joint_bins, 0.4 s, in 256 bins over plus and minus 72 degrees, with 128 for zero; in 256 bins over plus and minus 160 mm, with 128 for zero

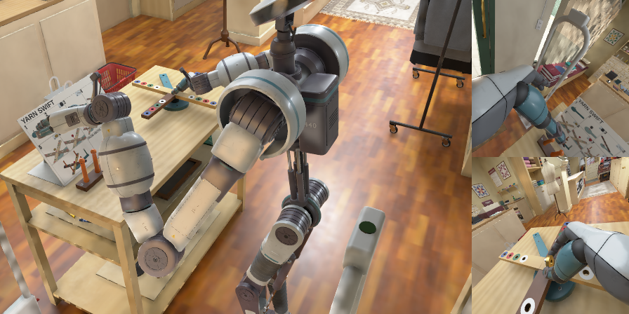R joints 57 61 -74 103 3 -72 160, 748 -439 89, 76 11 -64, 16 -99 3, 16, tips 21 32 153, 23 82 155, 9 54 90. L joints 27 31 6 136 18 -97 95, 620 341 382, 70 -44 -57, -47 -87 10, 119, tips 21 14 152, 30 -130 154, 6 -130 154. Torso joints 561. Base. Camera -439 1159 1182, 38 -70 -61, -88 -48 1

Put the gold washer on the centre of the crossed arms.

130 129 130 131 132 126 124 1 128 129 128 128 127 128 128 129 123 128 128 128 128 128 128 128 255 128 128 128 128 128 128 128 128 128 128 128 128 128
